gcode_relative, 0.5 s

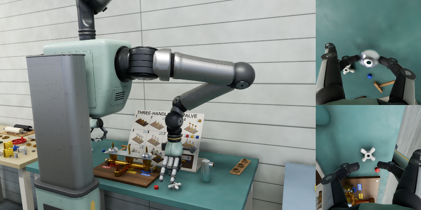R 228 -272 65, -5 -1 -100, -100 -7 5, 39, tips 0 -29 129, 23 102 130, 0 27 130, -23 103 129. L 546 425 48, -2 2 -100, 79 -61 -3, 44, tips 0 33 134, 23 -85 143, 0 -28 136, -23 -79 145. Base. Camera -732 -697 545, 88 45 -17, 45 -89 -4

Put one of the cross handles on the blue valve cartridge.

T1 G91 G1 X0.0 Y0.0 Z0.0 A0.0 B0.0 C0.0 S38.6
T2 G91 G1 X-15.9 Y-34.4 Z29.9 A0.0 B0.1 C3.9 S29.3
